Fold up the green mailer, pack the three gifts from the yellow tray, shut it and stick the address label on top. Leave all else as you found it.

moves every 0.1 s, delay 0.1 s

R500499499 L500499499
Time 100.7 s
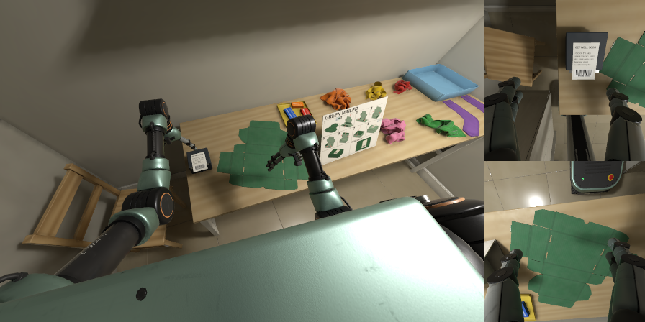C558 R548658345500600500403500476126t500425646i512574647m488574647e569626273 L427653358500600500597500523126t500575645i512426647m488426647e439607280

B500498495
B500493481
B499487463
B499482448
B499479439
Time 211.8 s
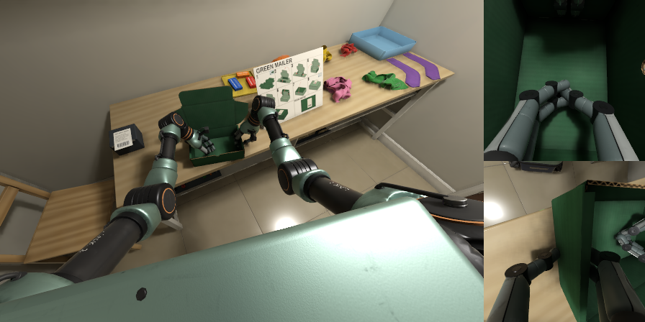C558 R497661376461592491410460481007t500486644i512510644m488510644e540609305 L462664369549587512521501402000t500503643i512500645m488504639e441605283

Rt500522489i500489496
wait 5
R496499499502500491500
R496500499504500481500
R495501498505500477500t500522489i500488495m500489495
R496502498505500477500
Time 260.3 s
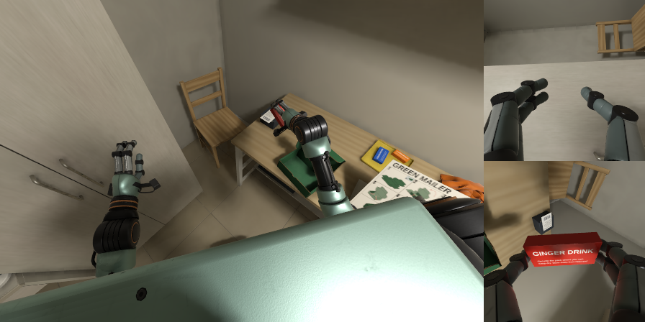C558 R543622381489556582439431539094t500442645i512554646m488554647e575627267 L418602322483496599489599502050t500534646i512467646m488467646e438621187

R519552486484507493500
R519551482483507492500
R519549479483506492500
R519549476483506492500
R519548473482507492500
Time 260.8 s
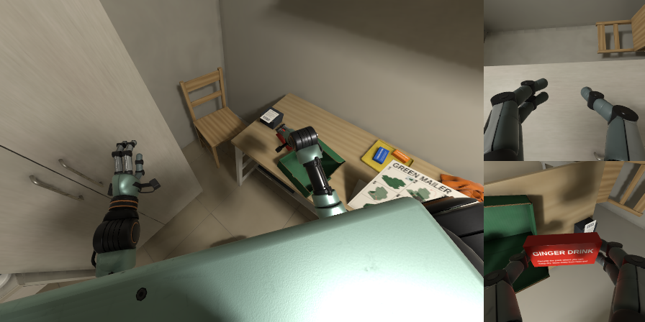C558 R555654370510580559437459566094t500442645i512554646m488554647e572628262 L418602322483496599489599502050t500534646i512467646m488467646e438621187

R519545471482507492500
R519543467482506492500
R518541464482506492500
R515534466484505493500
R515527472487504493500
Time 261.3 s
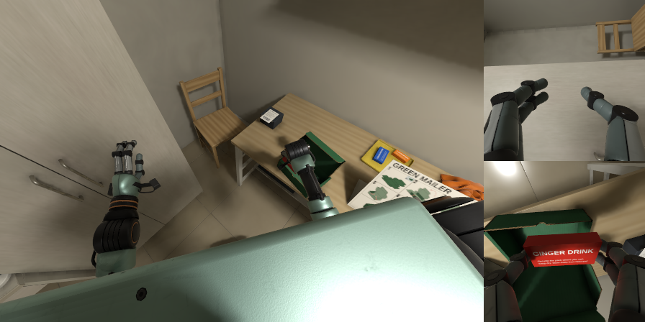C558 R564678352527592528442492581094t500442645i512554646m488554647e569629259 L418602322483496599489599502050t500534646i512467646m488467646e438621187

R519519490492502496500
R524513507
R527510517
R527510518
R526509517
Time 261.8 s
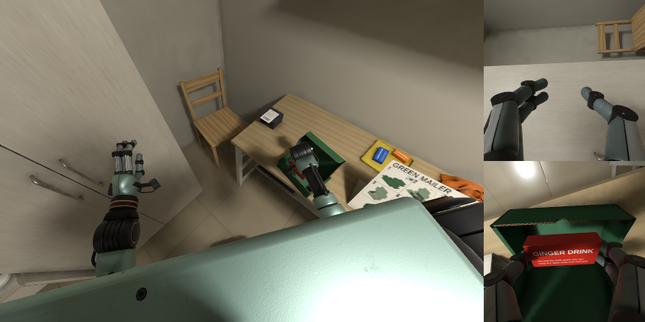C558 R577686355531593521444500583094t500442645i512554646m488554647e576627265 L418602322483496599489599502050t500534646i512467646m488467646e438621187

R525510516
R519515513
R514520509
R512522507
R511522506
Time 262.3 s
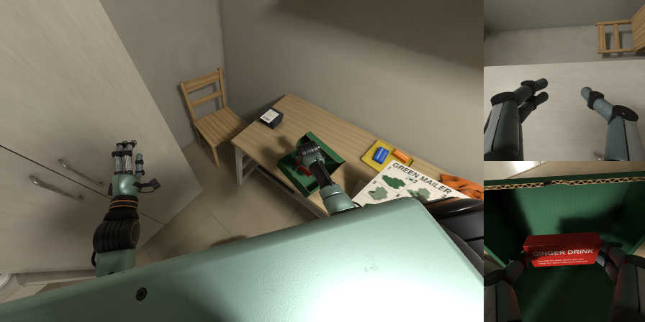C558 R587696362531593521444500583094t500442645i512554646m488554647e579624273 L418602322483496599489599502050t500534646i512467646m488467646e438621187

R511522506
R510522506
R506517504
R502511501
R500507499
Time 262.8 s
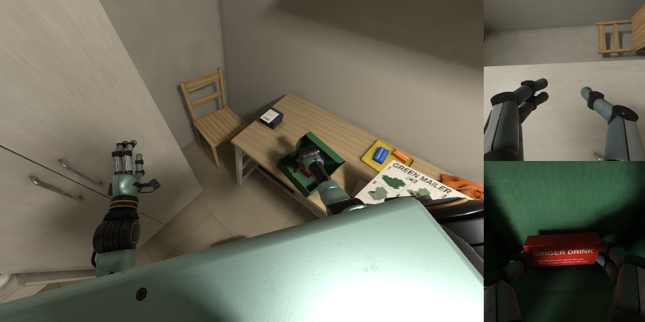C558 R591706365531593521444500583094t500442645i512554646m488554647e576623278 L418602322483496599489599502050t500534646i512467646m488467646e438621187

R499506499
R499503499
Rt500514501i500490500m500491500
Rt500505500i500497500m500497500
Rt500499500i500501500m500501500
Rt500498500i500502500m500502500
Rt500497500i500503500m500503500
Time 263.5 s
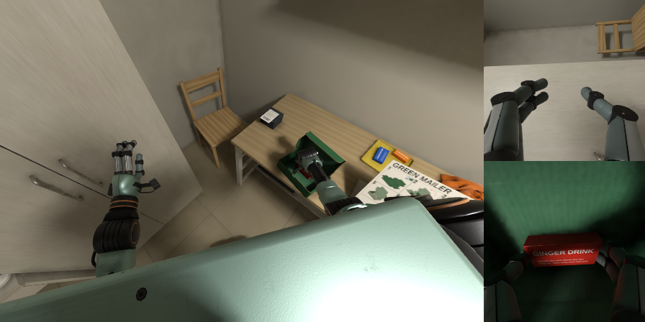C558 R591709365531593521444500583098t500441645i512556646m488556647e575623279 L418602322483496599489599502050t500534646i512467646m488467646e438621187

Rt500496500i500504500m500504500
R500499499i500504500
Rt500499500
hold
Rm500501500
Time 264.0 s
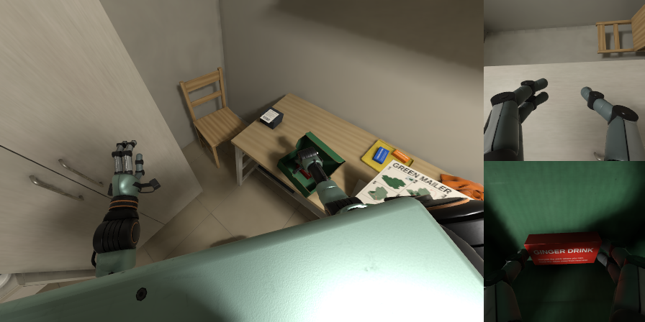C558 R591708365531593521444500583106t500438645i512561647m488560647e576623279 L418602322483496599489599502050t500534646i512467646m488467646e438621187

hold
Ri500500501
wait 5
R499499500
hold
hold
hold
R501487499
R500475499
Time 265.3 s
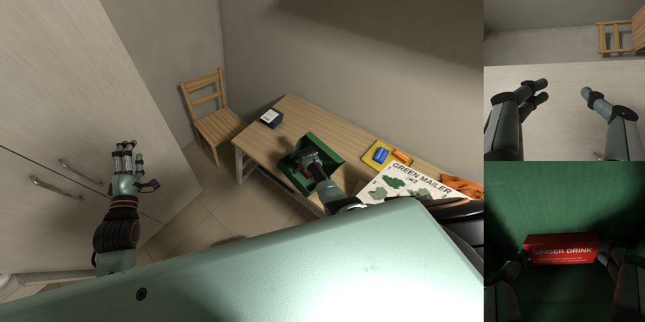C558 R591708365531593521444500583105t500438645i512560647m488560647e576623278 L418602322483496599489599502050t500534646i512467646m488467646e438621187

R494470495
R487469489
R483468487
R480468486t500505501i500497500m500496500
R473475481i500496500
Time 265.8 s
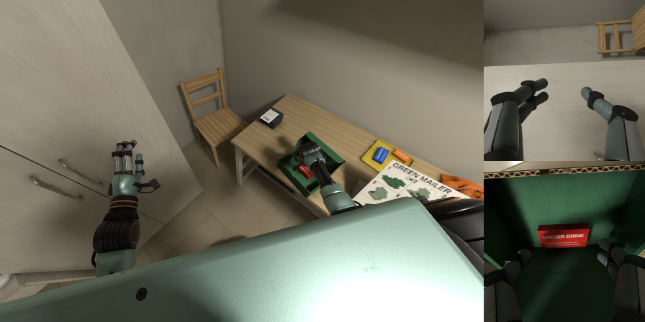C558 R585692361531593522443499582105t500438645i512560647m488560647e579625270 L418602322483496599489599502050t500534646i512467646m488467646e438621187

R465481476t500504500
R460482472t500503500m500498500
R462482476t500500499i500499500
R472479496505498502500t500502500i500497500m500496500
R483475519510495504500t500508501i500492501m500492501
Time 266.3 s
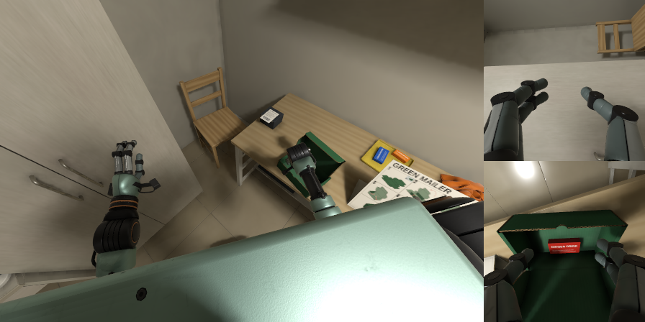C558 R567681350530593522443499582096t500443645i512557647m488556647e569629259 L418602322483496599489599502050t500534646i512467646m488467646e438621187

R487468533514492506500t500500501i500500499m500501500
R485461538516491507500t500498500i500502500m500503500
R484458535517491507500
R482454533518490507500i500502500
R481451529518490506500
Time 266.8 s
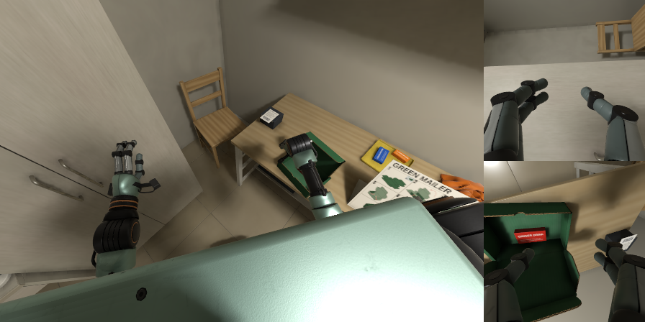C558 R558662368515585551434471569095t500444646i512556647m488555647e571628264 L418602322483496599489599502050t500534646i512467646m488467646e438621187

R481449526518490506500
R481449523517490506500
R481448520517490505500
R481446516518490505500
R482447512517491505500
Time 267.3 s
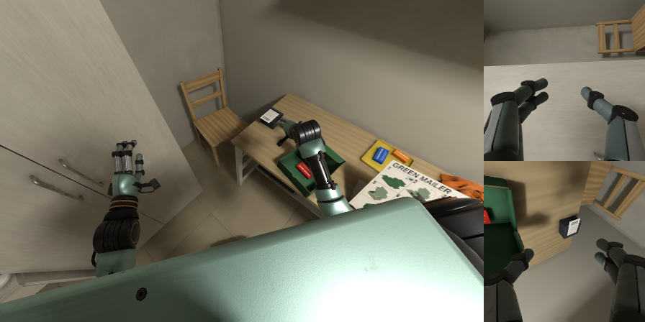C558 R547634382495565576427446542095t500443646i512556647m488556647e575626268 L418602322483496599489599502050t500534646i512467646m488467646e438621187

R483452508515492505500
R486460504512493503500
R492477501507496502500
hold
hold
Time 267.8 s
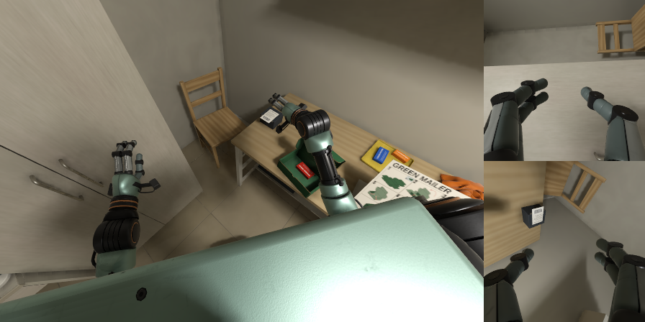C558 R540614386482547586428434521095t500443646i512556647m488556647e577625271 L418602322483496599489599502050t500534646i512467646m488467646e438621187

hold
hold
B500499500
B502495499
B505488496
B508480493
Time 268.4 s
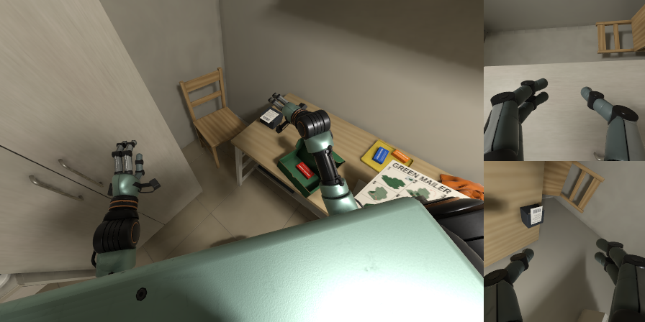C558 R540614386482547586428434521095t500443646i512556647m488556647e579625272 L418602322483496599490599502050t500534646i512467646m488467646e439621189

B510471491
R505501502 B513462488
B516455486
B518450484
B520445483
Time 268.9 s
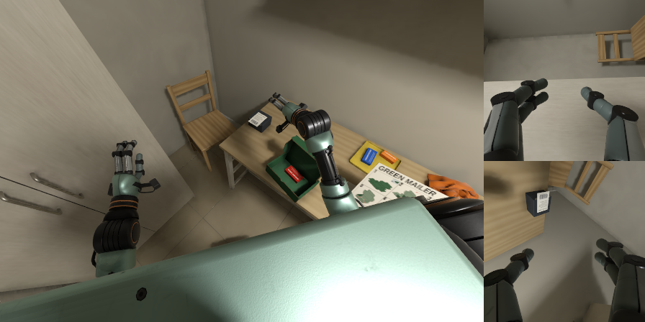C558 R540615386482547586428434521095t500443646i512556647m488556647e580625272 L418602322483496599489599502050t500534646i512467646m488467646e440621189

B522440481
B522437479
B522436479
B524433479
B524434479
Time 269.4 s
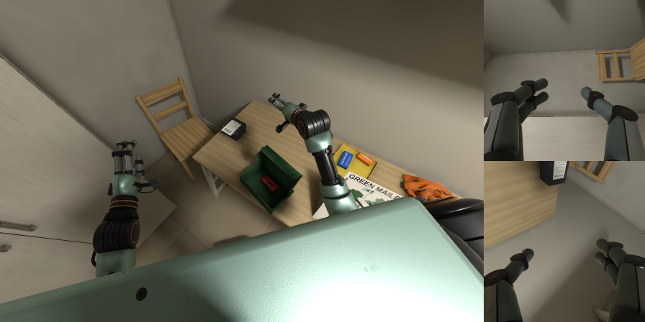C558 R540614386482547586428434521095t500443646i512556647m488556647e581625272 L418602322483496599489599502050t500534646i512467646m488467646e441621190

B523435479
B521437480
B521440481
B519447483
B517453485
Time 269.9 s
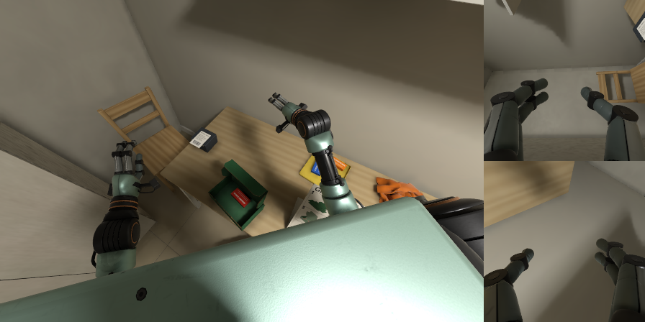C558 R540615385482547586428434521095t500443646i512556647m488556647e579625271 L417602322483496599489599502050t500534646i512467646m488467646e439621188

B515457486
B512465489
B510474491
B507482494
B504490497
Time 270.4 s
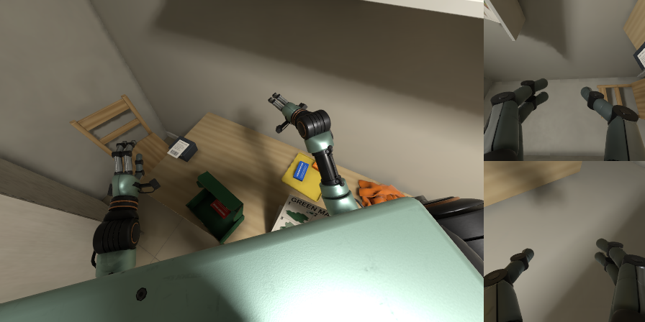C558 R540615385482547586428434521095t500443646i512556647m488556647e576625270 L417602321483496599489599502050t500534646i512467646m488467646e437621187

hold
hold
hold
hold
hold
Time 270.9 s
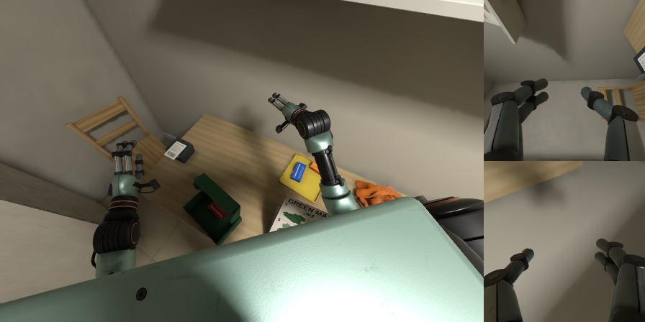C558 R540614386482547586428434521095t500443646i512556647m488556647e578625271 L418602322483496599489599502050t500534646i512467646m488467646e439621188

hold
hold
hold
hold
R507513500497501498500
